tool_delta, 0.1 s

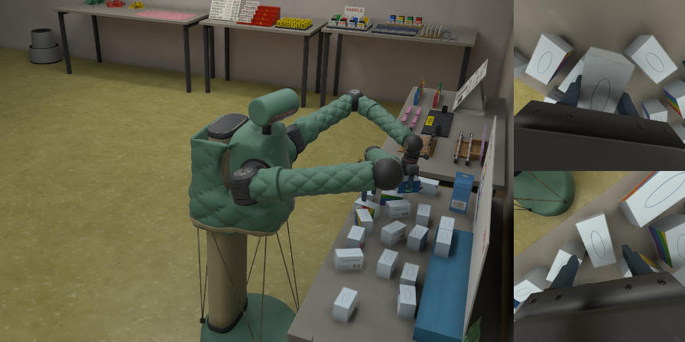R 539 1224 2153, 0 100 0, 65 0 76, 79. L 728 1194 2213, 0 100 0, 11 0 -99, 54. Base. Camera 1334, 0 46 89, 100 -1 0

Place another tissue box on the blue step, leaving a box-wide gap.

R516499502500500494500 L483565498499500527498 B500500500
